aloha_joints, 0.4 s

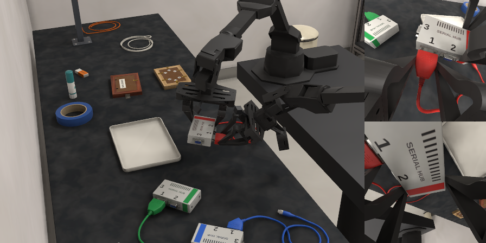R joints 42 41 59 -10 91 161, 455 -162 98, -2 -25 -97, 88 -46 10, 59. L joints 65 47 65 -57 40 -101, 432 -80 83, 73 -30 -61, -39 -92 -1, 32. Camera 811 897 773, -23 -82 -52, -96 29 -4
[1.141, 0.817, 1.143, -0.996, 0.695, -1.766, 0.49, 0.732, 0.717, 1.026, -0.174, 1.590, 2.811, 0.90]

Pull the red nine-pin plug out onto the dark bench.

[1.130, 0.800, 1.187, -1.000, 0.616, -1.800, 0.42, 0.722, 0.715, 1.034, -0.175, 1.596, 2.809, 0.83]
